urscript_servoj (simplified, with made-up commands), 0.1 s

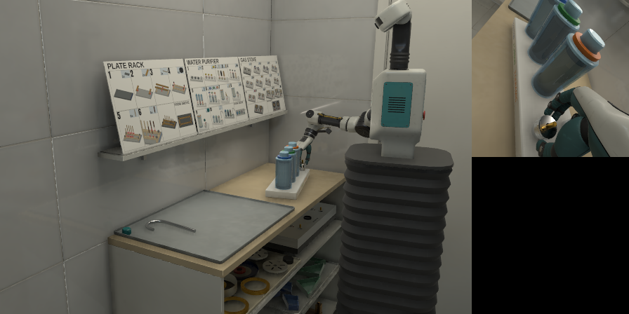R joints 21 49 66 81 -86 -77, 429 -503 77, 1 0 -100, 51 86 0, 39, tips 15 21 124, 24 74 125, 6 74 125, -10 40 66, -22 39 59. Torso joints 425. Base. Camera -52 1721 654, 35 -91 -24, -93 -36 0
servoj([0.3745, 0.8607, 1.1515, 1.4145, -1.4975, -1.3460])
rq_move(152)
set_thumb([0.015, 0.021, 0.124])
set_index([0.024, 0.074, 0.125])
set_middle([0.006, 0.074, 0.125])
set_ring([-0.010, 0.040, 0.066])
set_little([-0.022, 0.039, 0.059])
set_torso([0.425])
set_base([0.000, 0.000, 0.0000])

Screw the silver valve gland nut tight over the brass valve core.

servoj([0.4896, 0.8096, 1.0283, 1.3451, -1.6396, -1.5329])
rq_move(188)
set_thumb([0.015, 0.025, 0.124])
set_index([0.024, 0.069, 0.125])
set_middle([0.006, 0.069, 0.125])
set_ring([-0.010, 0.040, 0.067])
set_little([-0.021, 0.039, 0.059])
